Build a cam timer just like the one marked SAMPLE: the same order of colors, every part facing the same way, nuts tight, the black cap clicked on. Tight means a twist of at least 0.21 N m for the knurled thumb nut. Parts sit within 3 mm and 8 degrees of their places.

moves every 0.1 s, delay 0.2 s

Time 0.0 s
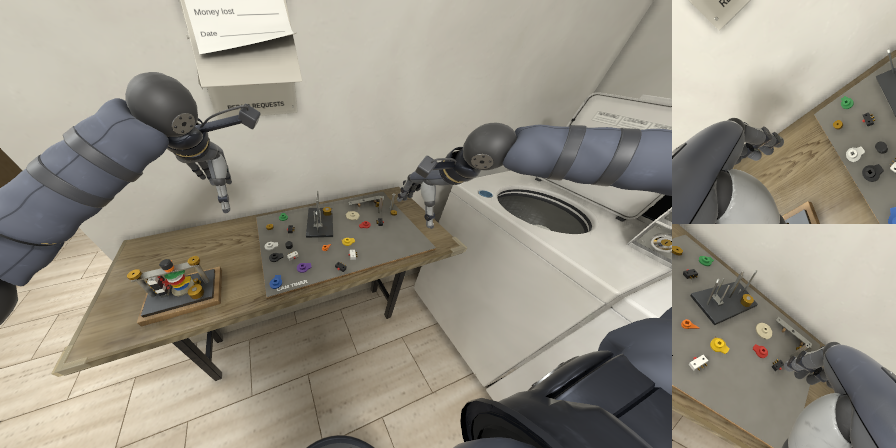C541 R548586368500600500466500594096t515488623i521606624m504606625r487607622l472604602e617529292 L437569361500600500534500406096t515512623i521394624m504394625r487393622l472396602e394556286

hold
R501499500
R505499501
R511498501500498499500
R517497501500496498500
R521496501500495499500
R521498500499493499500e512531493
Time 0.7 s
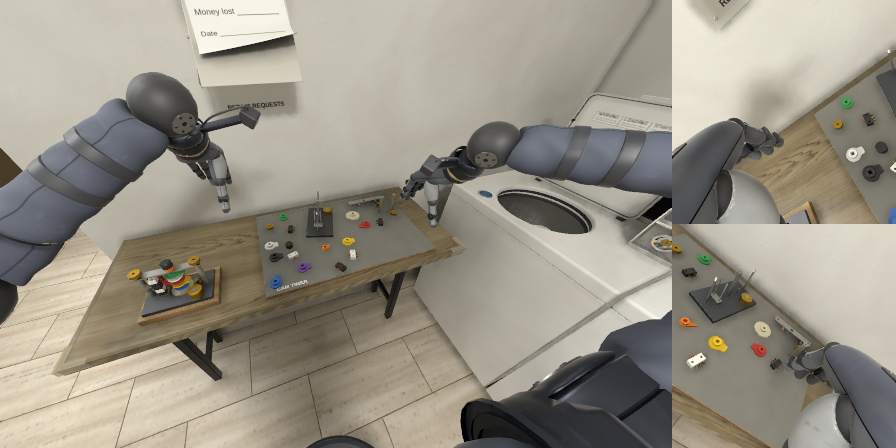C541 R550586368501600500465500594096t515488623i521606624m504606625r487607622l472604602e619531291 L437569361500600500534500406096t515512623i521394624m504394625r487393622l472396602e394556286

R518500499498490499500e509534497
R512502499498486500500e506538501
R506504498498483500500e503539505
R500504497499481500500e498535508
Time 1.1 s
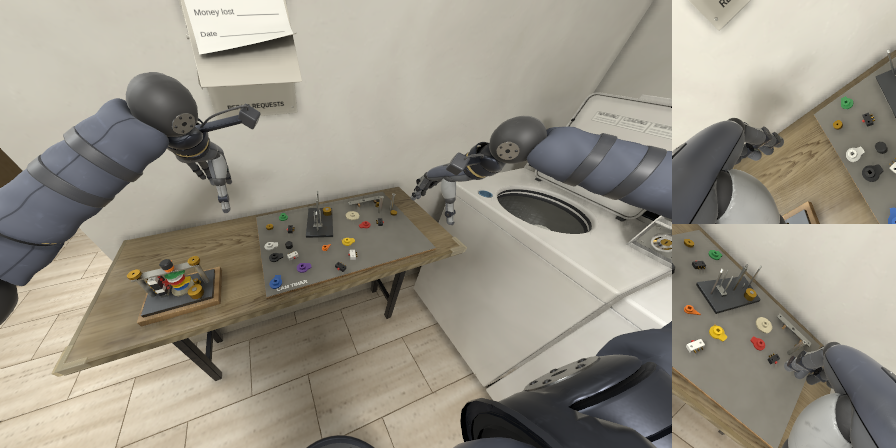C541 R559585368502600499455502589096t515488623i521606624m504606625r487607622l472604602e623544289 L437569361500600500534500406096t515512623i521394624m504394625r487393622l472396602e394556286

R494503497500480501500e496531511
R490501498501481501500e493528513
R489500499501483501500e493522512
R491500499501487501500
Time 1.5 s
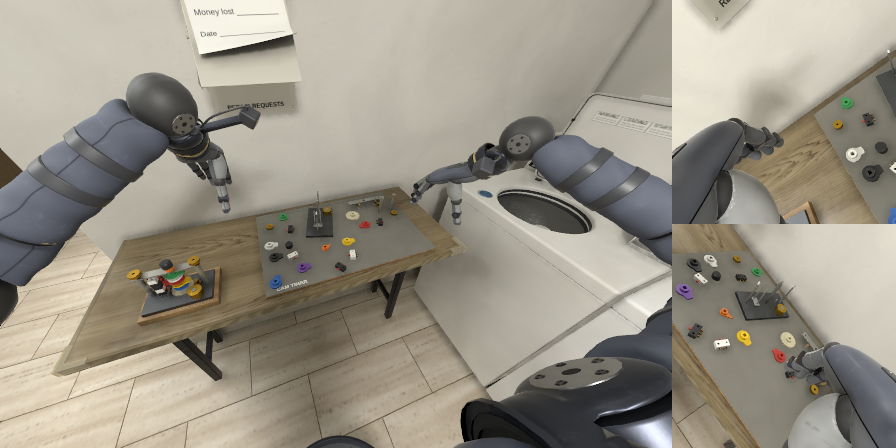C541 R559586367501600498431502573096t515488623i521606624m504606625r487607622l472604602e623560292 L437569361500600500534500406096t515512623i521394624m504394625r487393622l472396602e394556286

R494499499501492500500
R497499499
hold
hold
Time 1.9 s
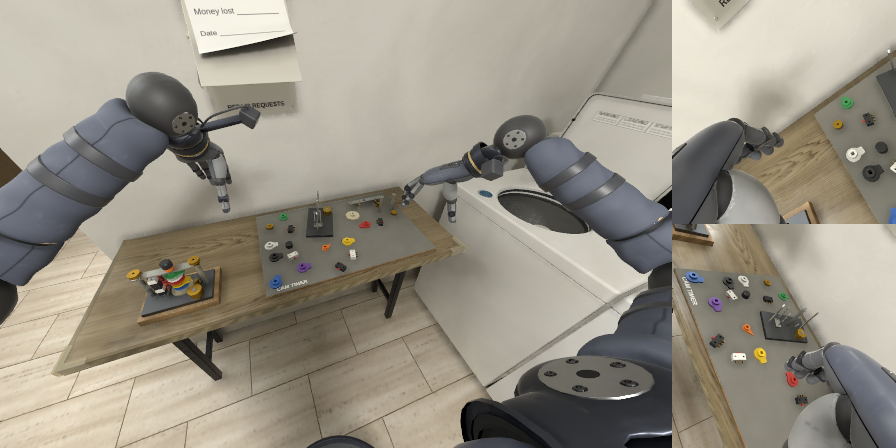C541 R555586367500600500418500557096t515488623i521606624m504606625r487607622l472604602e620567296 L437569361500600500534500406096t515512623i521394624m504394625r487393622l472396602e394556286

R500498500 L500498499
R500492500e500492499 L500492500e500493500
R500485500e501482499 L500484500e500484500
R500479500e500480501 L500479499e500479500
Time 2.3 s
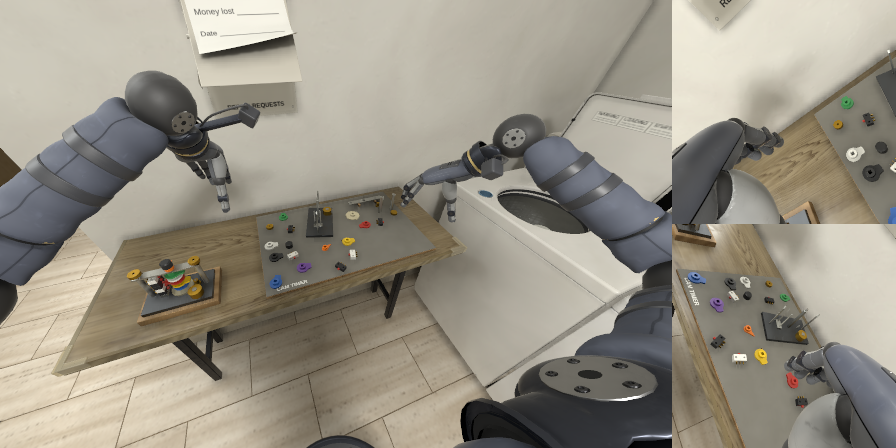C541 R555586367500600500418500557096t515488623i521606624m504606625r487607622l472604602e620568297 L437568361500600500534500406096t515512623i521394624m504394625r487393622l472396602e394556286

R500477499e498486503 L499478499e501480500
R499479500e499485502 L500480500e501482501
R500486500e500484499 L500486500e500486500
Re502485496 Le498491499
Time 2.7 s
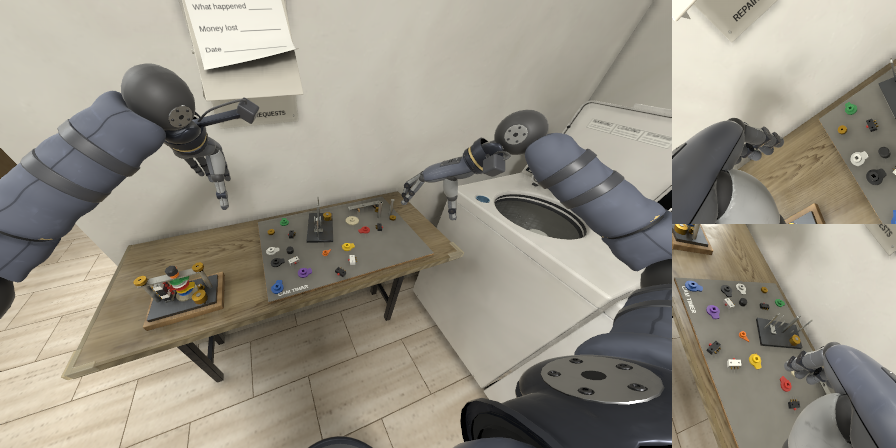C541 R555584367500600500418500557096t515488623i521606624m504606625r487607622l472604602e620568298 L437566361500600500534500406096t515512623i521394624m504394625r487393622l472396602e394556287

hold
hold
R500499500
hold
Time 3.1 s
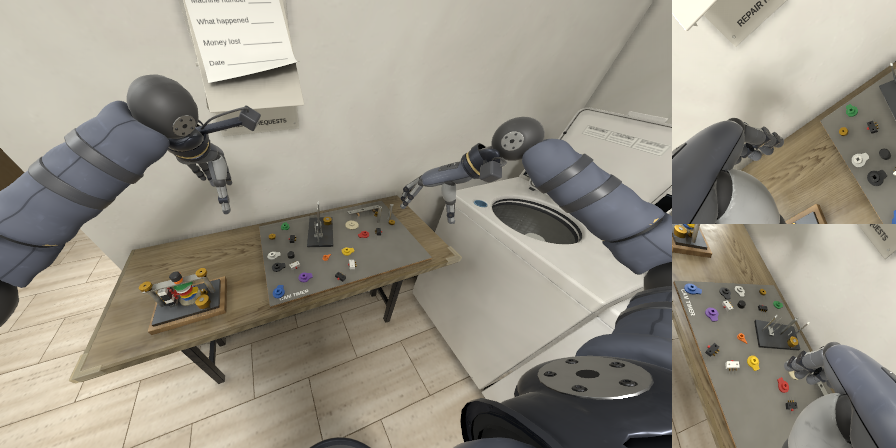C541 R555587367500600500418500557096t515488623i521606624m504606625r487607622l472604602e620568297 L437569361500600500534500406096t515512623i521394624m504394625r487393622l472396602e394557286

B501500500
B509500500
B522500500
B536500500
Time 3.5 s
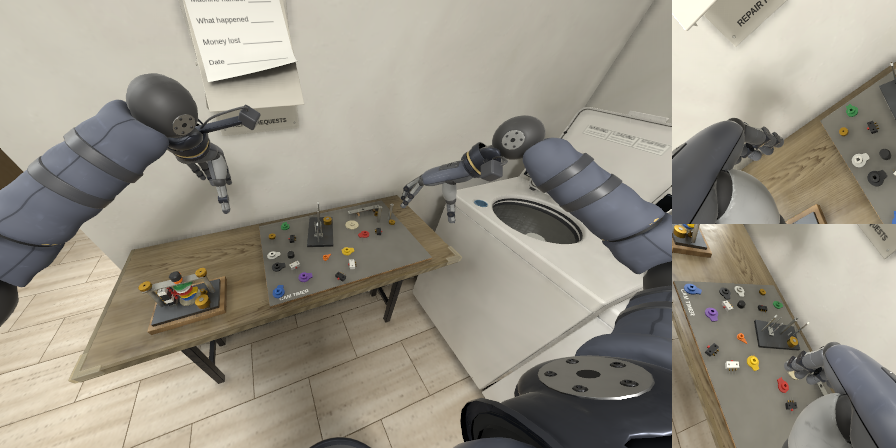C541 R555586367500600500418500557096t515488623i521606624m504606625r487607622l472604602e620568297 L437569361500600500534500406096t515512623i521394624m504394625r487393622l472396602e394557286

R497503507499500500500 B547500500
B553500500
B553500500
B548500500
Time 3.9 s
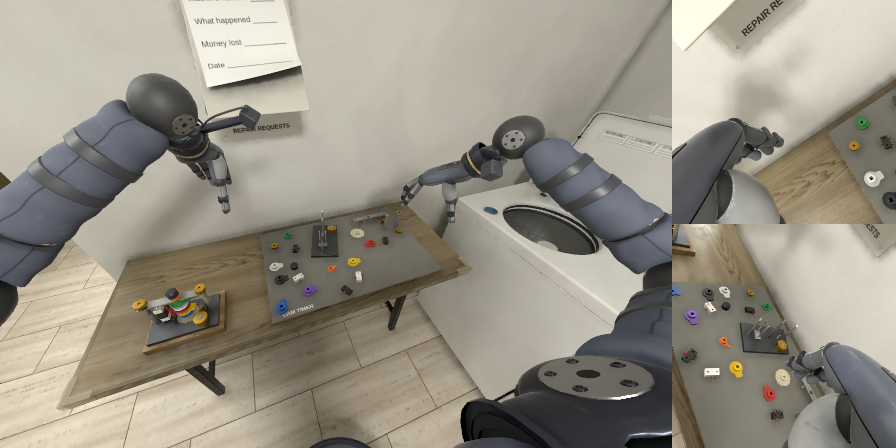C541 R555586367500600500418500557096t515488623i521606624m504606625r487607622l472604602e621568294 L437569361500600500534500406096t515512623i521394624m504394625r487393622l472396602e395557284

B537500500
B523500500
B509500502
B501500512
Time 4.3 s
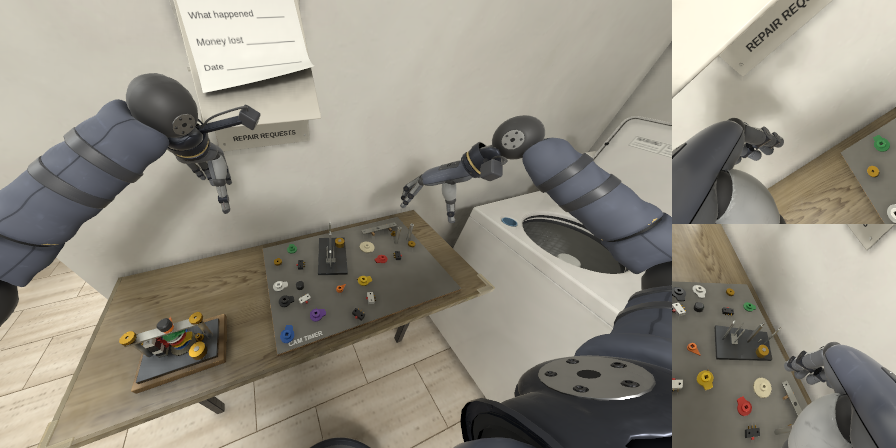C541 R555587366500600499418501557096t515488623i521606624m504606625r487607622l472604602e621568294 L437570360500600499534499406096t515512623i521394624m504394625r487393622l472396602e395556284

B499500528
R498499498 L498499498 B499500545
B499500557
L495502502 B500500563
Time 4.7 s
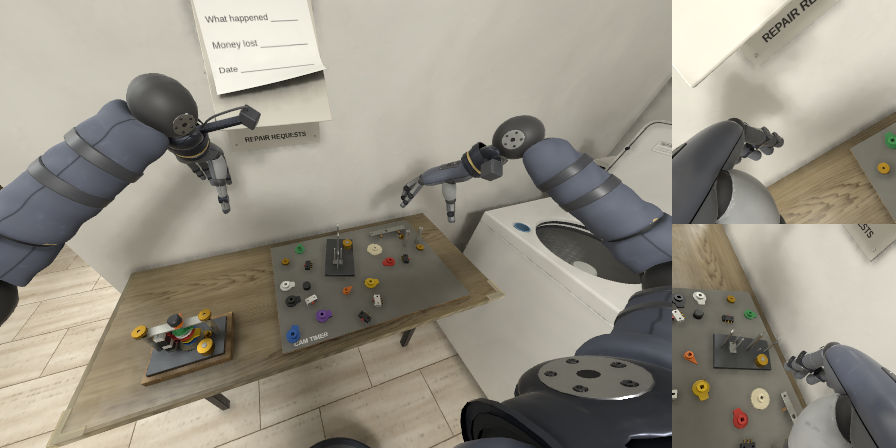C540 R555586367500600500418500557096t515488623i521606624m504606625r487607622l472604602e620568296 L437569361500600500534500406096t515512623i521394624m504394625r487393622l472396602e394557289

R498499500 B500500564
B500500560
R501499498 B500500551
B500500538
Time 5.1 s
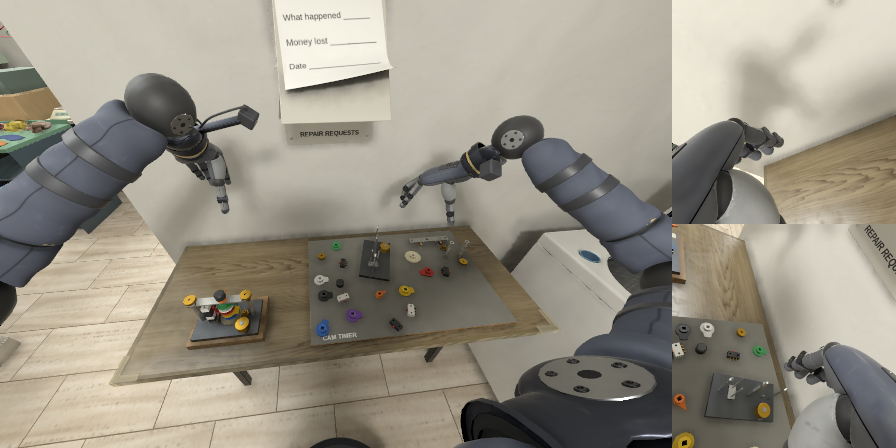C541 R555586367500600500418500557096t515488623i521606624m504606625r487607622l472604602e622568294 L437569360500600500534500406096t515512623i521394624m504394625r487393622l472396602e396557288

R502501501 L502500501 B500500522
hold
R503500500 L503500501
hold
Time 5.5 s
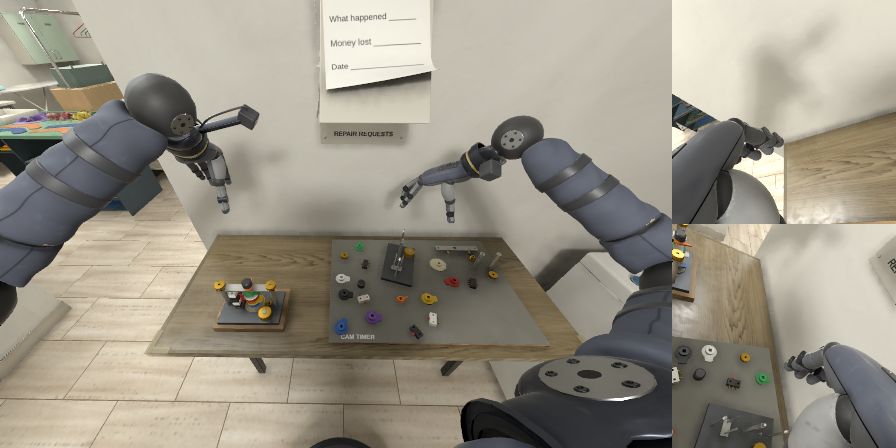C541 R555586367501600500418501557096t515488623i521606624m504606625r487607622l472604602e621568297 L437569361500600500534500406096t515512623i521394624m504394625r487393622l472396602e394557286

hold
hold
hold
hold
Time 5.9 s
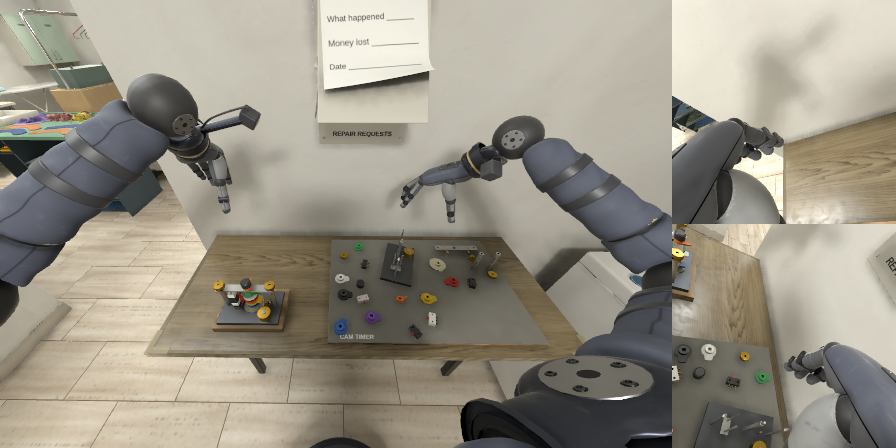C541 R555586367500600500418500557096t515488623i521606624m504606625r487607622l472604602e620568297 L437569361500600500534500406096t515512623i521394624m504394625r487393622l472396602e394557286

hold
hold
Ri499500500m500495500r500499500
Ri497500500m500471496r500482501l500495503
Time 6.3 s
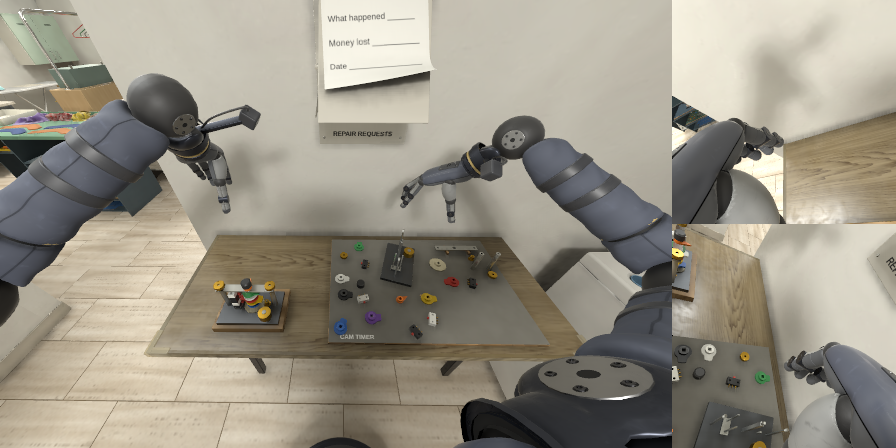C541 R555586367500600500418500557096t515488623i521606624m504606625r487607622l472604602e620568297 L437569361500600500534500406096t515512623i521394624m504394625r487393622l472396602e394557286

Ri496500500m501447477r501452490l503467506
Ri495500500m502449460r502439461l507440489
Rm502471457r502459450l507445459
Rm501491473r501485464l502474455
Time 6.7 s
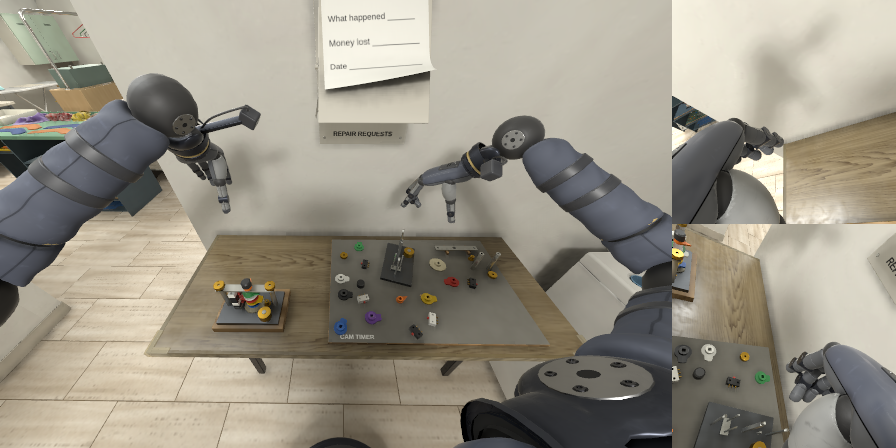C541 R555586367500600500418500557080t515488623i517605624m505561610r488568617l474580609e620568297 L437569361500600500534500406096t515512623i521394624m504394625r487393622l472396602e394557286

Rm500499490r501498483l501496472
Rm500500497l500501491
Rr500500495l500501497
R505508502499500501500t500507502i500487502l500500498
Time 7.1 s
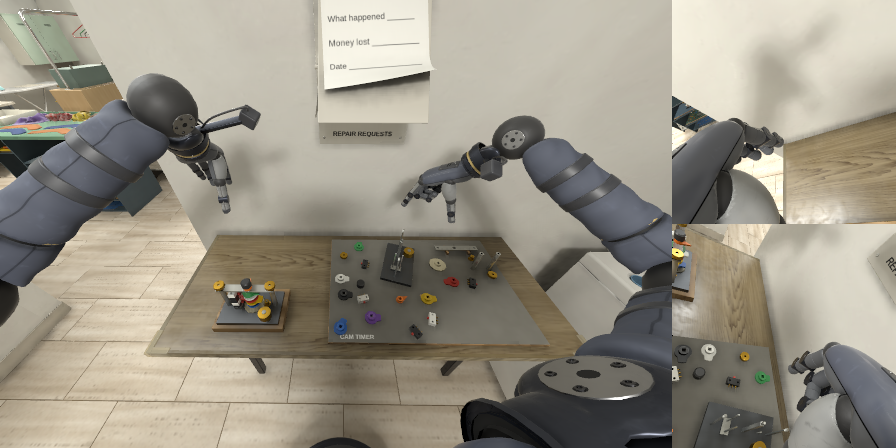C541 R555586367500600500418500557072t515488623i515605624m506544575r490540569l479539562e620568297 L437569361500600500534500406096t515512623i521394624m504394625r487393622l472396602e394557286

R515525508497500502500t500512502i500483502
R523538512496501502500t500511501i500485501
R525543513496501503500t500510500i500489500
R525543514496501503500t500509500i500489500
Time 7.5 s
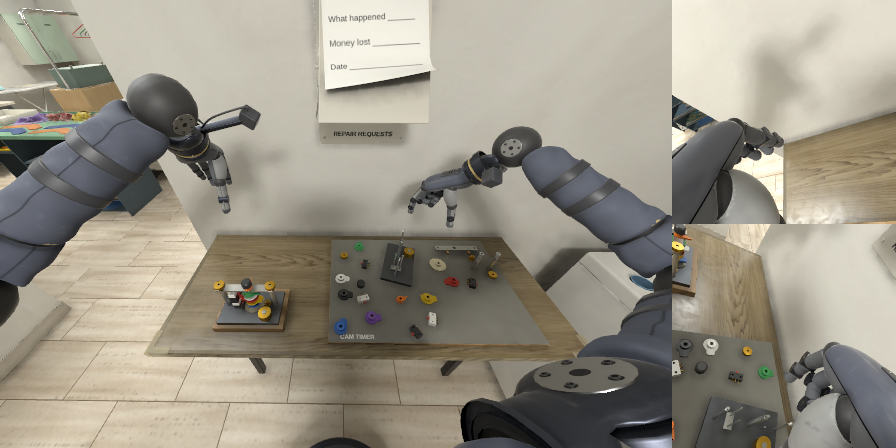C541 R559594369498600497418500557055t515497625i515591626m506544574r490540566l478539560e621567295 L437569361500600500534500406096t515512623i521394624m504394625r487393622l472396602e394557286

R525542514496501503500t500510500i500489500
R524542513496501503500t500510500i500489500
R524542512496501502500t500509500i500494500
R524542513496501502500t500508500i500495500
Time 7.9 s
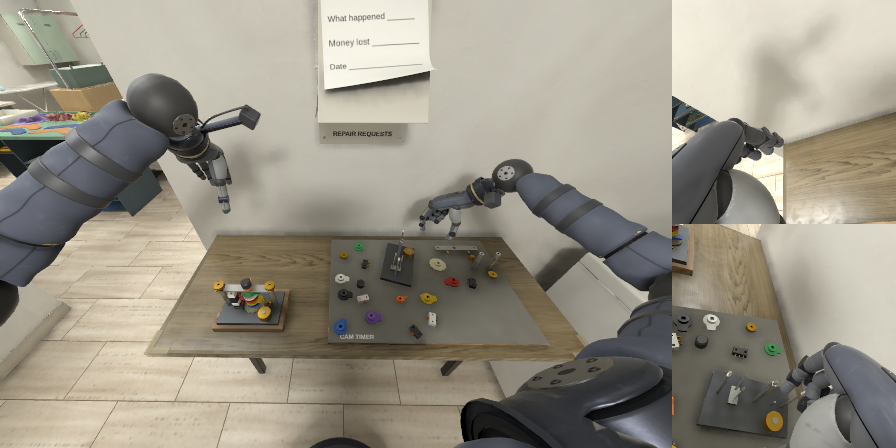C541 R570613375493599490419500559036t515509625i515577626m506544574r490540566l478539559e621571293 L437569361500600500534500406096t515512623i521394624m504394625r487393622l472396602e394557286

R525542513496501503500t500509500
R524541513497501503500t500501499i500494499
R524540513497501502500t500510498i501487497m500500498r500501498l501501498
R521536512497500501500t500502500i500498500m500499500r500501500l501500500
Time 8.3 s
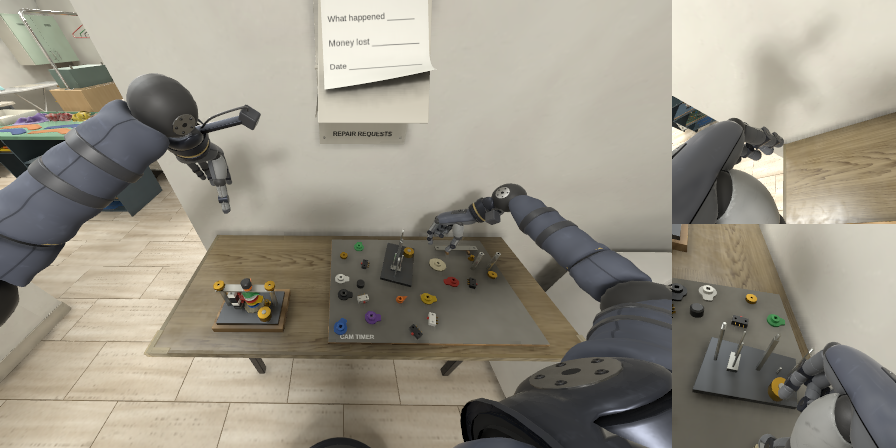C541 R581632380488598484420500560023t515520625i515571626m506544574r490540566l478539559e616583297 L437569361500600500534500406096t515512623i521394624m504394625r487393622l472396602e394557286

R516528509497500501500t501509499i501495499m500500499r500500499l500500499
R510518505t500500501i499507501m500500501r500500501l500500501
R504507502
R501501500500500500500
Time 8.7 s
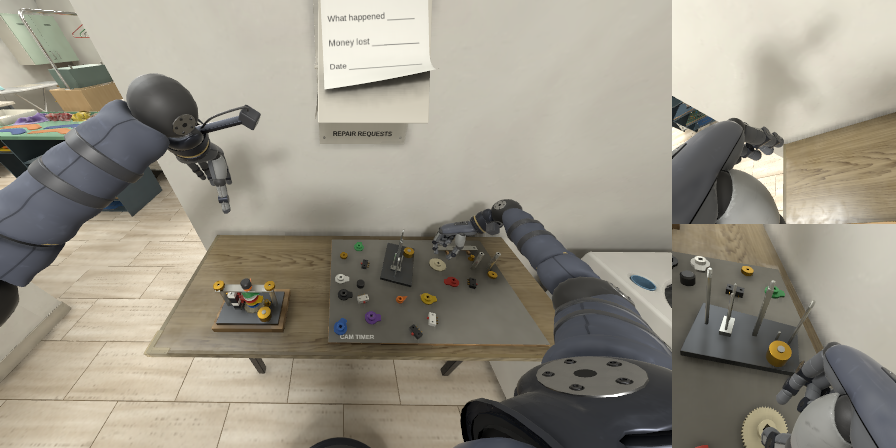C541 R590646384484597479420500560012t516526624i516563624m506543573r490540565l479539559e607591305 L437569361500600500534500406096t515512623i521394624m504394625r487393622l472396602e394557286

hold
hold
R500508500500507500500
R501515499500512500500
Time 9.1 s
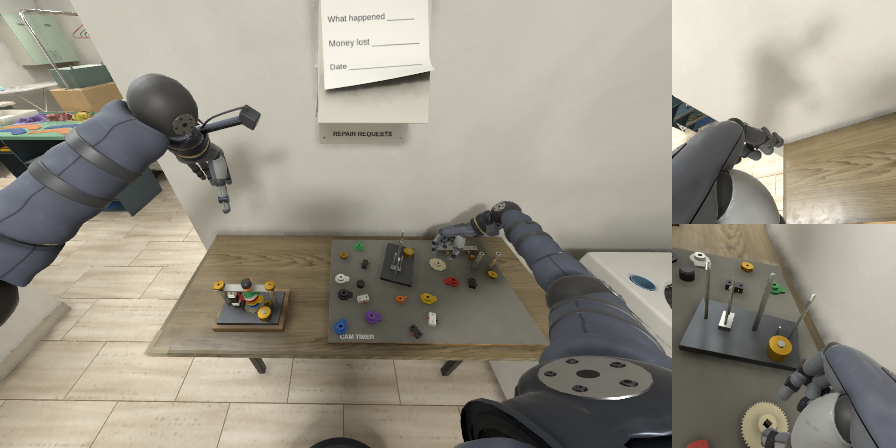C541 R590647385484597479420500560018t515524625i515570625m506543574r490540566l479539559e605592307 L437569361500600500534500406096t515512623i521394624m504394625r487393622l472396602e394557286

R501516498500508500500
R500513499
R499511500
R499507501
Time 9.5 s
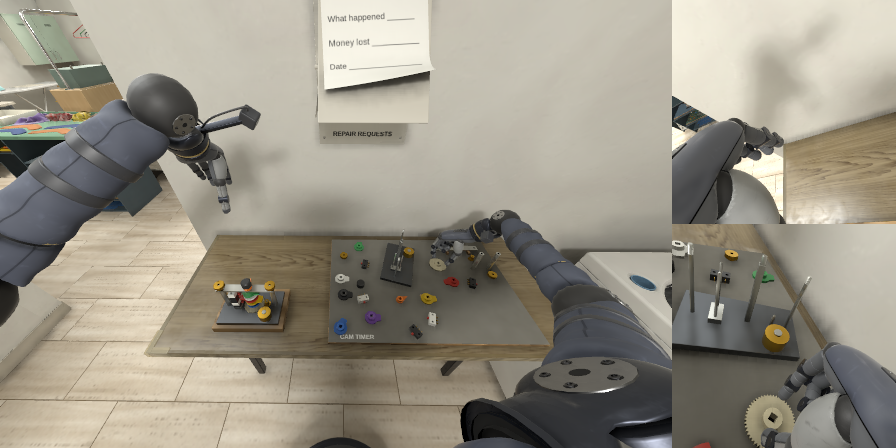C541 R590653384482596481428500569018t515524625i515570625m506543574r490540566l479539559e607594303 L437569361500600500534500406096t515512623i521394624m504394625r487393622l472396602e394557286

R500503500
hold
hold
hold
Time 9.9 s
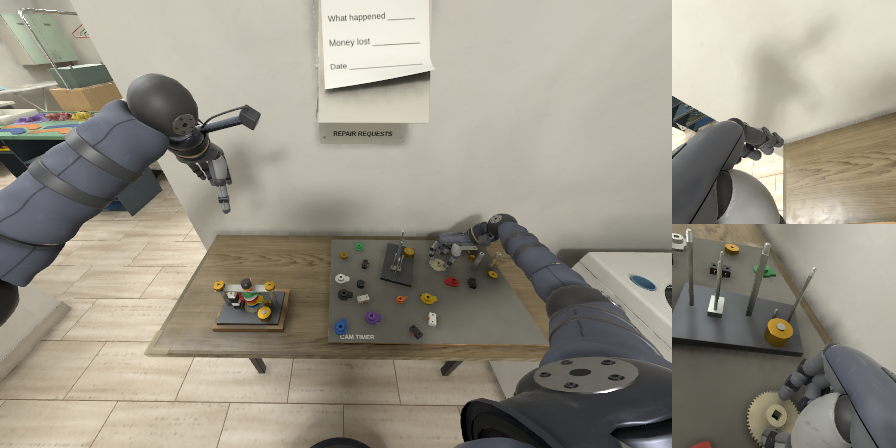C541 R590656384482596481427500569018t515524625i515570625m506543574r490540566l479539559e606595303 L437569361500600500534500406096t515512623i521394624m504394625r487393622l472396602e394557286

Rt500506499i500496500
Rt500507499
Rt500506500i500495500
Rt500504500i500495500
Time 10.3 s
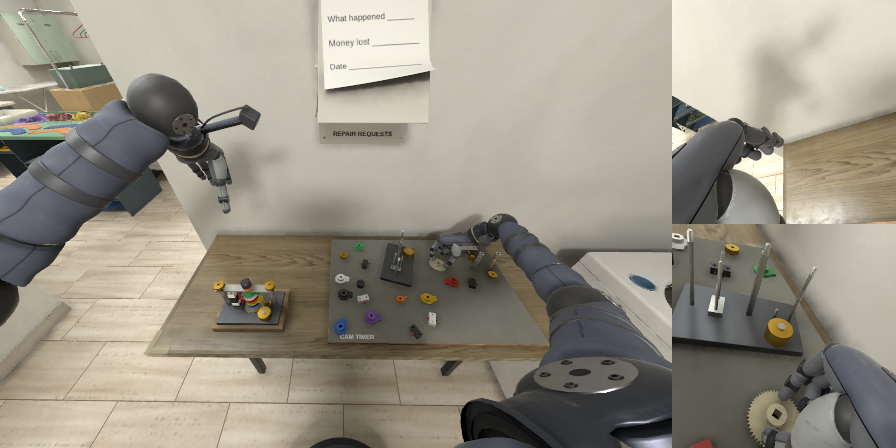C541 R590656384482597481427500569014t515527624i515568625m506543574r490540566l479539559e606595303 L437569361500600500534500406096t515512623i521394624m504394625r487393622l472396602e394557286

Ri500495500
Rt499504500i500495500
Ri501495500
Rt500499500i500499500
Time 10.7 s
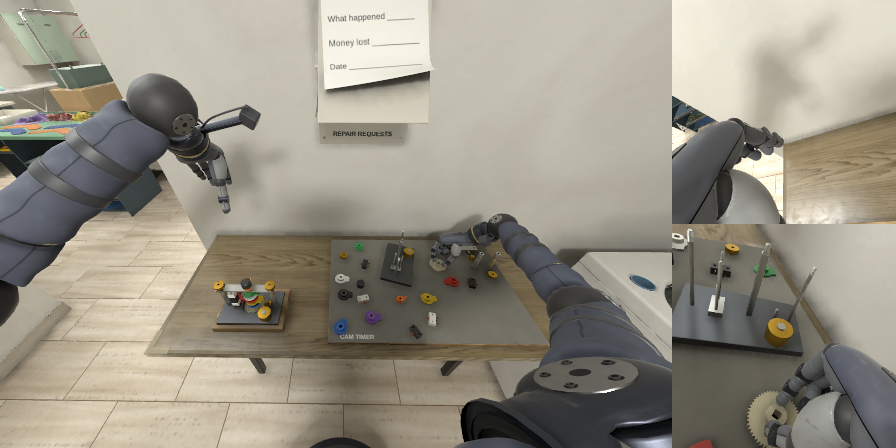C541 R590656384482597481427500569005t515532624i515562626m506543574r490540566l479539559e606595303 L437569361500600500534500406096t515512623i521394624m504394625r487393622l472396602e394557286

Rt501504498i501495498
Rt501507498i501493498m500500497r500500498l500500498
Ri501493498r500500497
R500500500t500505498i501494498m500500497r500500497l501500497
R500499500t500506498i501494498m500500497r500500497
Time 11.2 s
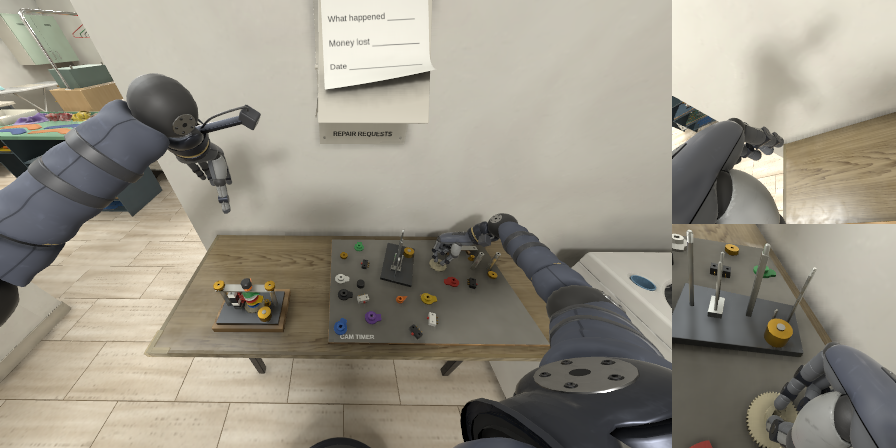C541 R590655384482597481427500569000t516537623i516557625m506543572r490540565l478539558e606595303 L437569361500600500534500406096t515512623i521394624m504394625r487393622l472396602e394557286

R500495500i501493498m500500497r500500497l501501498
R499489500500501500500t500503499i500497499m500500497r500500497l500500498
R492479500500507500500m500500497l500500498e515489489
R484469501500513500500m500500497r500501498l500501498
